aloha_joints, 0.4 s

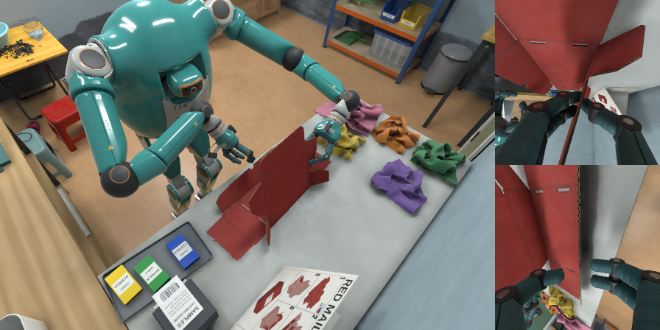R joints 71 39 -72 129 29 -84 -86, 411 8 868, 54 28 -79, -82 -4 -57, 32, tips 0 -25 129, 12 24 131, -12 24 131. L joints 57 46 -30 68 -70 74 15, 571 146 894, 4 -83 -56, 100 4 2, 0, tips 0 11 143, 12 0 144, -12 -5 145. Torso joints 463. Base. Camera 823 -436 1633, -41 45 -79, 72 69 2
[1.000, 0.797, -0.530, 1.179, -1.220, 1.297, 0.262, 0.00, 0.000, 0.011, 0.143, 0.012, 0.000, 0.144, -0.012, -0.005, 0.145, 1.232, 0.676, -1.257, 2.247, 0.509, -1.473, -1.495, 0.25, 0.000, -0.025, 0.129, 0.012, 0.024, 0.131, -0.012, 0.024, 0.131, 0.463, 0.000, 0.000, 0.000]

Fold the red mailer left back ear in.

[0.999, 0.796, -0.531, 1.178, -1.221, 1.296, 0.262, 0.00, 0.000, 0.014, 0.144, 0.012, -0.002, 0.144, -0.012, -0.007, 0.146, 1.191, 0.652, -1.295, 2.126, 0.438, -1.374, -1.510, 0.15, 0.000, -0.020, 0.129, 0.012, 0.016, 0.131, -0.012, 0.016, 0.131, 0.463, 0.000, 0.000, 0.000]
